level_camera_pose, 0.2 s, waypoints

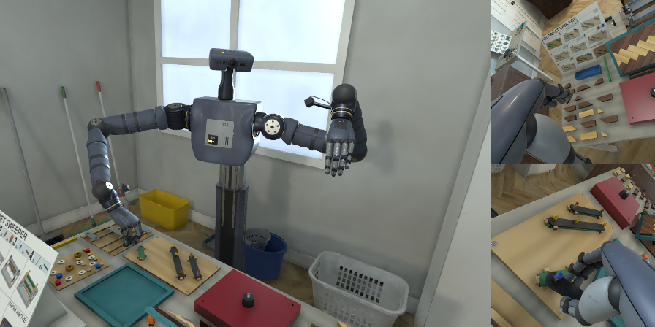R -407 651 984, 0 100 0, 95 0 -32, 18, tips 14 31 124, 23 64 125, 6 64 125, -10 42 56, -22 41 51. L 264 248 811, 0 100 0, 27 0 96, 96, tips 15 12 123, 21 -106 124, 4 -106 125, -13 -107 122, -28 -104 102. Base. Camera 718, 2 30 95, 100 -6 0
R398663496500600500595500468018t500500500i500500500m500500500r500500500l500500500 L566562453500600500527500596096t500500500i500500500m500500500r500500500l500500500 B500500500

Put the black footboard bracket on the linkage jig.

R400663496500600500599500483003t499511497i499496499m500495498r499501500l500501500
